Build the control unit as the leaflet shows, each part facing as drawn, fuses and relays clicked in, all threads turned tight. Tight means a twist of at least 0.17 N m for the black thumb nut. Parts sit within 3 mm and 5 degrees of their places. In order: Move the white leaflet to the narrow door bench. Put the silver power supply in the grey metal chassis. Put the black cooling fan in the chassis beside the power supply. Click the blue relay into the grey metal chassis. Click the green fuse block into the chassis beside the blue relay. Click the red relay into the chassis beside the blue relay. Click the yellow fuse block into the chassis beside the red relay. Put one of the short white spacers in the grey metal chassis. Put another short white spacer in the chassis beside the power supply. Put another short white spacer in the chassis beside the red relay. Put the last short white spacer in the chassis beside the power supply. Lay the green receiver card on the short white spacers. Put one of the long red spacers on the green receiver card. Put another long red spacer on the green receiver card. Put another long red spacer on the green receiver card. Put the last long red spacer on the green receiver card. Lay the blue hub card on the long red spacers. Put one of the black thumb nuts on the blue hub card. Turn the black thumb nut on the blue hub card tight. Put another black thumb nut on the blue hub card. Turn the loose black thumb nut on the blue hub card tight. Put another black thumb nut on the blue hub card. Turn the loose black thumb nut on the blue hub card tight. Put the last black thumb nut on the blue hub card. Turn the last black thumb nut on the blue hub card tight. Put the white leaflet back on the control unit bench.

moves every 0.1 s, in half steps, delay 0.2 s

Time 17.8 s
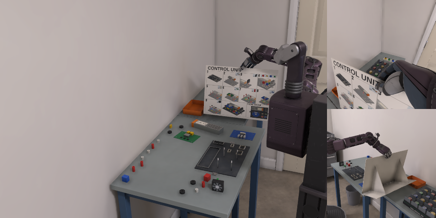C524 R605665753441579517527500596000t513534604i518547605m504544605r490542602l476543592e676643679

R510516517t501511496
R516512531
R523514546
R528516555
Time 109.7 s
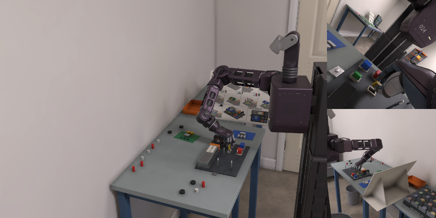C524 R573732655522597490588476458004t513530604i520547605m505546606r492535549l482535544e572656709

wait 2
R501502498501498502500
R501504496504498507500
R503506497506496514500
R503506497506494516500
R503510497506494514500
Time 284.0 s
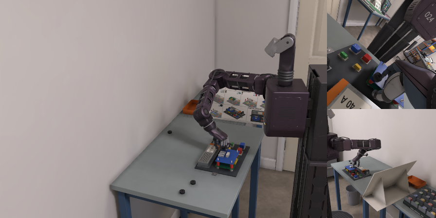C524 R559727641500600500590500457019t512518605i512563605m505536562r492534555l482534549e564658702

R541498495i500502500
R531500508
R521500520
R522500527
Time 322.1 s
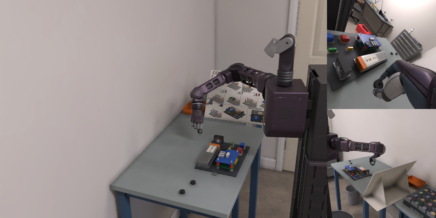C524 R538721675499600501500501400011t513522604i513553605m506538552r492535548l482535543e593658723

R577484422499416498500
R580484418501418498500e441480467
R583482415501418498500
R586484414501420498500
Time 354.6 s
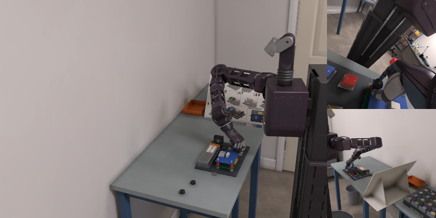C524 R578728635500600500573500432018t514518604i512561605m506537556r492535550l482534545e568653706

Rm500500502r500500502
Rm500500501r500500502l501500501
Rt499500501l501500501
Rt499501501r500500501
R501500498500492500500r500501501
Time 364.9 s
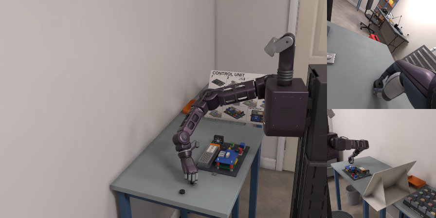C524 R520740592499600500533500406010t513523604i513554605m505537561r491534554l482533549e548669659

R534442526500484500500t501512497r500500498e497448541
R562432546500472500500m500500497r500500498l500500498
R582430566500460500500
R592436573500454500500m500500498r500500498l500500498
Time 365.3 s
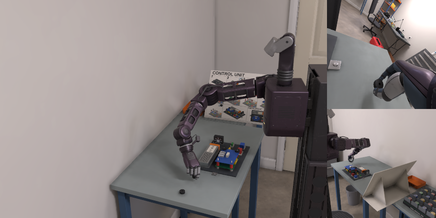C524 R524732595500600500540500408010t513523604i513554605m505537557r492534552l483533546e547664663

R595446576500454500500
R592456573501458498500m500500498r500501498l500501498
R580472563501466498500e525468554
R567492551501474498500
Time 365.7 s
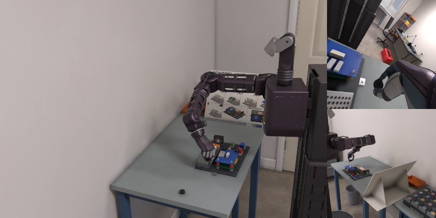C524 R542720610499600500565500424010t513523604i513554605m506537555r492534550l482533544e551654679

R542514530501484498500t502513497m500501499r500501499l500501499
R518526511
R504520499
hold
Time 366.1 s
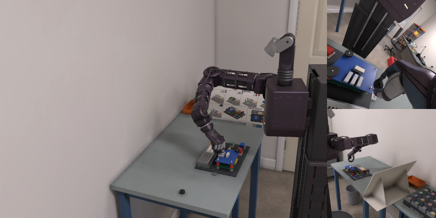C524 R553720619500600499576500435010t513523604i513554605m506537553r492535548l482535543e555650688

Rr500501499
R502500499
hold
hold
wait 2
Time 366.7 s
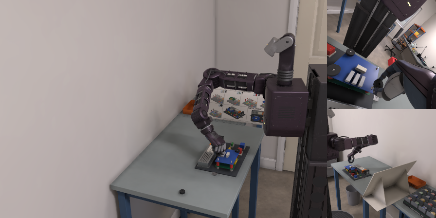C524 R553722619500600499576500435010t513523604i513554605m506538553r492536547l482535543e555652688

hold
R501502498
R501506498
R500510500
R500512500499500502500
R501514498
R501514498
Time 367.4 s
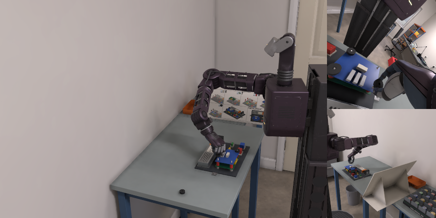C524 R553723619500600499576500435010t513523604i513554605m506538553r492536547l482535543e555653688

R501512498
R501508498
hold
hold
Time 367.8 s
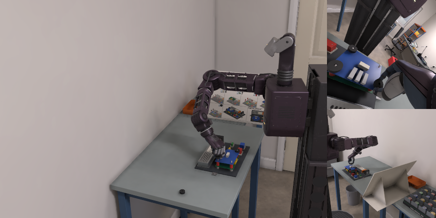C524 R552726619499600499576500435010t513524604i513554605m506538553r492536547l482535543e555655688

hold
R502502499
R502504499
R503506497
R501506496
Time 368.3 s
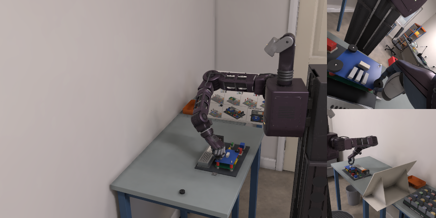C524 R552726619499600499576500435010t513524604i513554605m506538553r492536547l482535543e555655688

hold
R501502498
hold
hold
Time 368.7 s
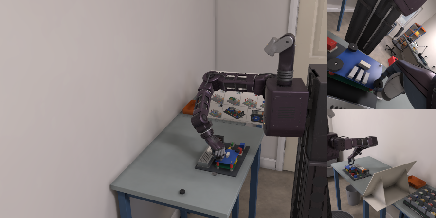C524 R553727619499600499576500435010t513524604i513554605m506538553r492536547l482535543e555656688

Rt501506499i501494499
Rt500499500i500499500
Rt500498500i500502500
Rt500496500i500504500
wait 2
Rm500499504r500500503l500499501
Ri500501500m500498506r500499504l500498504
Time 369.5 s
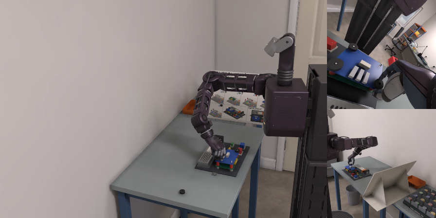C524 R552727619499600499576500435016t513520605i513559605m506538553r492536547l482535543e555656688

R500498508i499501500m500499506r500498506l500499503
R497498526502500499500m500500505r500499503l501499505e506490514
R491498525
R484498504r500500502l501500503
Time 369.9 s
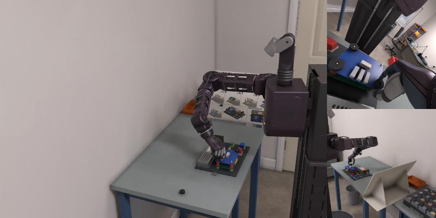C524 R552727620499600499576500435016t513519605i513560605m506536559r492535552l482533546e555656688

R476498483i501494499
R468500475i501491499m500500501l500500501
R476500473i501489499r500499501
R500500471i501488499
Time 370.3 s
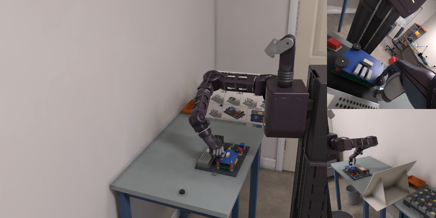C524 R550727621500600500576500435021t513519605i513568606m506537561r492534554l482533549e555655688

R524500473i501491499
R537498477i500499500
R536498491i499503500
R531500508i499504501
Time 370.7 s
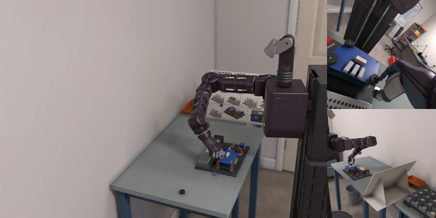C524 R550727616500600500576500435015t513519605i513556605m506536562r492534555l482533550e553656684

R528500520t500501500e511492522
R533500524t504503500e511486522
R526500526t507506500e511494520
R503500526t508510499e511504520
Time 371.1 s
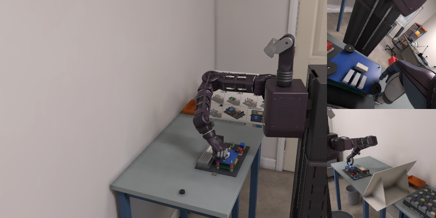C524 R555727617500600500576500435023t507513605i513560606m506537562r492534555l482533550e554655686

R479500523t505509499e508506515
R464500517t500502500e503502505
R466500503t498499500e497502495
R472500488t498498500
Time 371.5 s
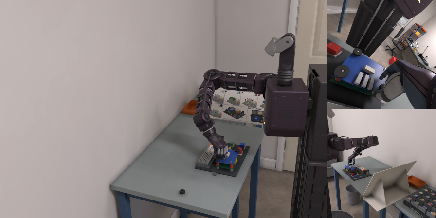C524 R555727623500600500576500435015t515521604i513560606m506537562r492534555l482533550e556654690

R473500476i500499499
R466500472i499495498
R474500472i499491498
R500500471i500490498
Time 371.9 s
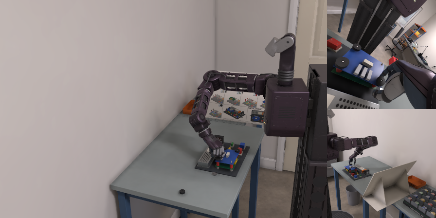C524 R550727621500600500576500435021t513519604i513568606m506537562r492534555l482533550e555655688

R526500474i500493499
R537500477i500500501
R538498492i500502501
R531500508
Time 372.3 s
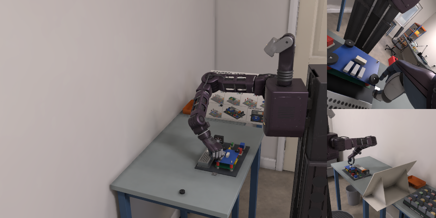C524 R550727616500600500576500435016t513519604i513558604m506537562r492534555l482533550e553656684

R528500520e509490519
R533500524t505503500
R524500525t508506500
R503500526t508510500
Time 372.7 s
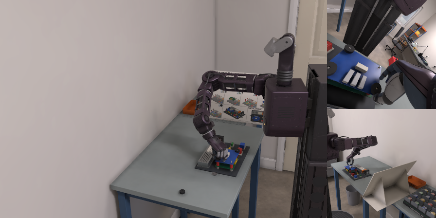C524 R555727617500600500576500435023t506512604i513560605m506537562r492534555l482533550e554655686

R479500523t505509499
R466500518t500502500
R465500505t498499500
R472498488
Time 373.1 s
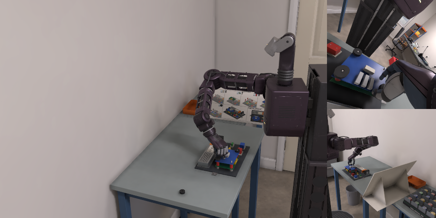C524 R555727623500600500576500435015t515521604i513560605m506537562r492534555l482533550e556654690

R473498476
R467500470e482500466
R475500470i499492499
R500500471i499490499
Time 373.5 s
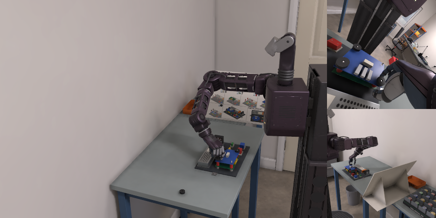C524 R550727621500600500576500435020t513519604i513568606m506537562r492534555l482533550e555656688

R526500474t500499500
R537500479i500499500
R536500491i501501500
R531500508
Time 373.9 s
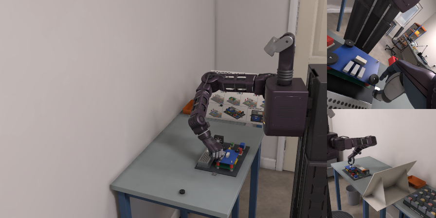C524 R550727616500600500576500435016t513519604i512558605m506536562r492534555l482533550e553656684

R528500518t501501500i500501500
R533500524t504504500
R524500525t507507500e511490522
R503498528t508510500
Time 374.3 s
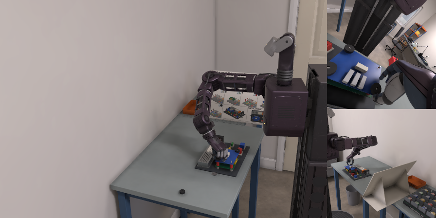C524 R555727617500600500576500435024t507512604i513560605m506537562r492534555l482533550e554655686

R479498523t505510499
R464500517t500502500
R466500503t498499500
R472500488
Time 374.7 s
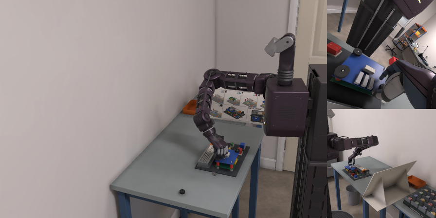C524 R555727623500600500576500435015t515521604i513560605m506537562r492534555l482533550e556654690

R473500476t499498500
R466500472
R475500470i499491499
R500500471i500489499
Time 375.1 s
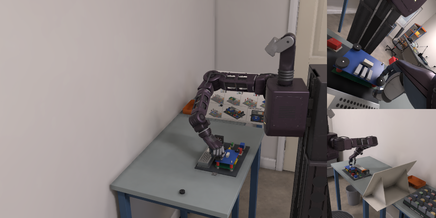C524 R550727621500600500576500435021t513519604i513568606m506537562r492534555l482533550e555656688

R526500474e492494483
R537500479i500500501e492488492
R538498492
R531498508i500502500
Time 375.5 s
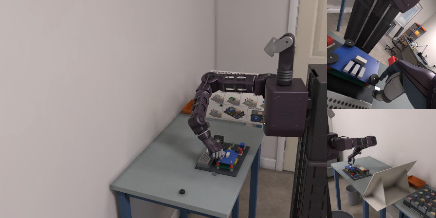C524 R550727616500600500576500435016t513518604i513557605m506537562r492534555l482533550e553656684

R528498518
R533500524t504504500
R524500525t507507500
R503500526t507511500
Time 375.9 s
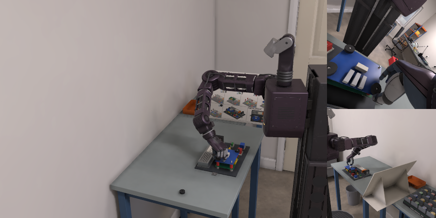C524 R555727617500600500576500435024t507512604i513559605m506537562r492534555l482533550e554654686

R477500523t505510499
R464500517t500502500
R465500505t498498500
R472500488e489498480
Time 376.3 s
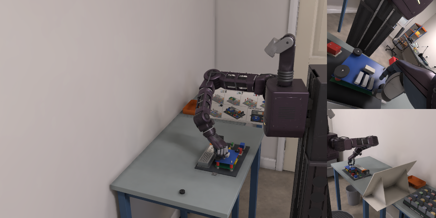C524 R555727623500600500576500435014t515521604i513560605m506537562r492534555l482533550e556654690

R473498476
R467500470
R475500470i499491499
R500500471i499489499
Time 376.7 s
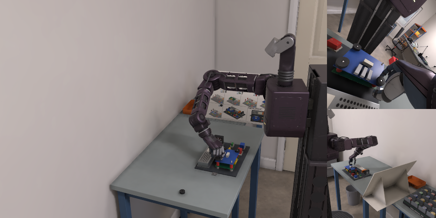C524 R550727621500600500576500435021t513519604i513568606m506537562r492534555l482533550e555655688

R517500476
R516500486i500500501
Ri500502500
Ri500502500
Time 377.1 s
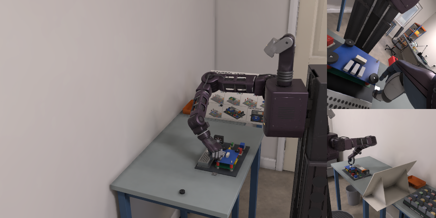C524 R549727616500600500576500435016t513519604i512557605m506536562r492534555l482533550e553656684

hold
R503500497
R517500492
R529500491
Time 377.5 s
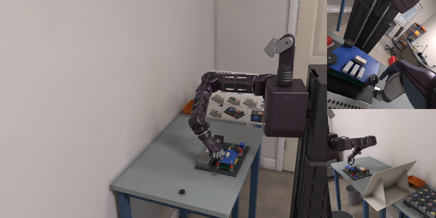C524 R549727616500600500576500435017t513519604i512560605m506537562r492534555l482533550e553655684

R532500503
R527500514
R531500523
R533500524t506505500e511490522
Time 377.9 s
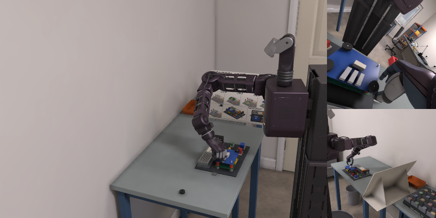C524 R554727616500600500576500435020t508516604i512560605m506537562r492534555l482533550e553655684

R516500525t508508500
R491500526t507511499
R469500521t502505499
R464500511t499500500
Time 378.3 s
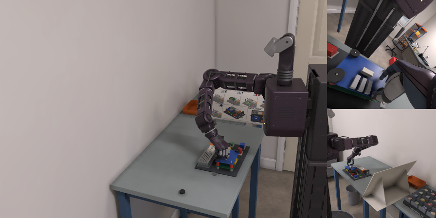C524 R557728621500600500576500435018t513518605i512560605m506537562r492534555l482533550e555653689

R468500495
R474500482
R470498473t499499500
R467500470i499493499
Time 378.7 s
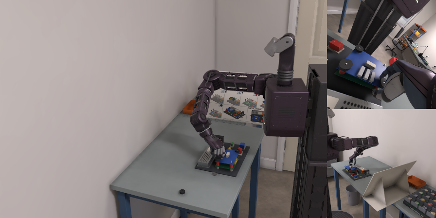C524 R552728623501600500576500435018t513520604i513564606m506537562r492534555l482533550e556655690

R485500471i500490499e488496476
R514500473i501490499e491490481
R535498477i500498500
R538498483i500501500
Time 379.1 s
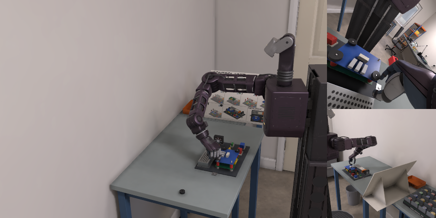C524 R548728617500600500576500435016t513519604i512559605m506537562r492534555l482533550e553656685

R534500499i500502500
R527500514i500502500
R531500523
R533500524t506504500
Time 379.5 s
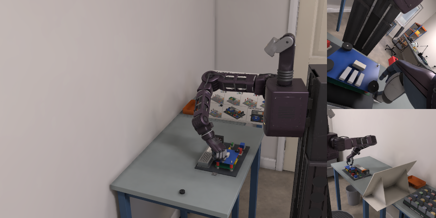C524 R554727616500600500576500435020t509516604i513559605m506537562r492534555l482533550e553654684

R515500527t508508500
R491500526t507511500
R469500521t503506500
R464500511t499500500e499500498
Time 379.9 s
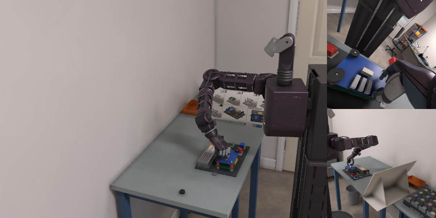C524 R557727621500600500576500435018t513517604i513560605m506537562r492534555l482533550e555654689

R468500495
R474500482t498498500
R470500473i499496500
R468500473i499493500
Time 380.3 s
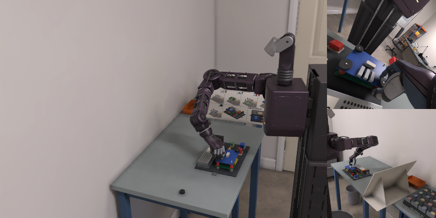C524 R552727623501600500576500435019t513519605i514565606m506537562r492534555l482533550e555654689

R487500472i500490499
R514500473i500490499
R534500474i500497500
R538500483i500501500
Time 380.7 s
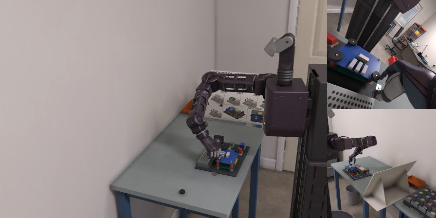C524 R548728617500600500576500435017t513519605i513559605m506537562r492534555l482533550e553656685

R534500499e502488507
R527500516i500502500
R529498522
R532498525t506504500
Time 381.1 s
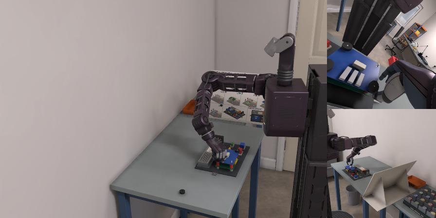C524 R554728615500600500576500435019t508516605i513559605m506537562r492534555l482533550e553655684

R515498527t508508500
R491500526t508510499
R469500521t503505499
R464500511t499500500
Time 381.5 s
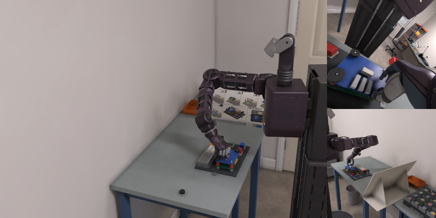C524 R557727621500600500576500435018t513518605i513560605m506537562r492534555l482533550e555653689

R468500495
R474500482
R470500473t499499500e482500466
R467500470i498493499e485500471
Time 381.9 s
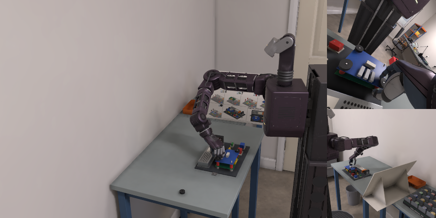C524 R552728623501600500576500435019t514519604i514565606m506537562r492534555l482533550e556655690

R485500471i499490499e488500474
R514500473i500490499e492498483
R534498476i501498500
R540502484i500501500
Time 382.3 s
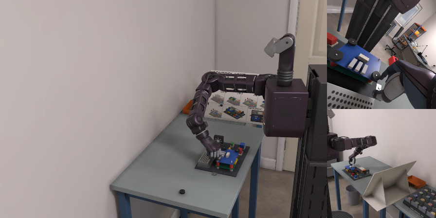C524 R547727617500600500576500435017t513519604i512560605m506537562r492534555l482533550e553656684

R534498499
R529500514
R531500523i500501500
R532500525t506505500
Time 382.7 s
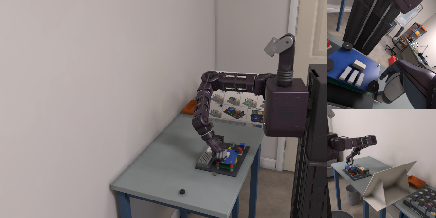C524 R554728616500600500576500435020t509515604i513559605m506537562r492534555l482533550e553654684

R515500527t508509500
R489500524t507511499
R469500521t502505500
R464500511t499500500e499500498
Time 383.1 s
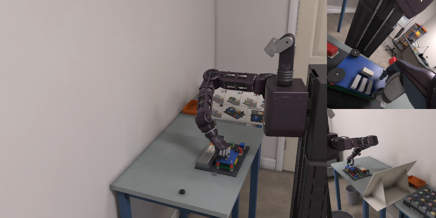C524 R557728621500600500576500435018t513518604i513560605m506537562r492534555l482533550e555654689

R468500495t498498500
R474500482
R470500473
R468500473i499493499
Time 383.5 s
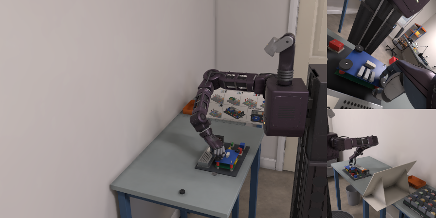C524 R552728623501600500576500435019t513519604i514565606m506537562r492534555l482533550e555654689

R487500472i499490499
R512500472i500489499
R534500474i500497500
R538500483i500501500
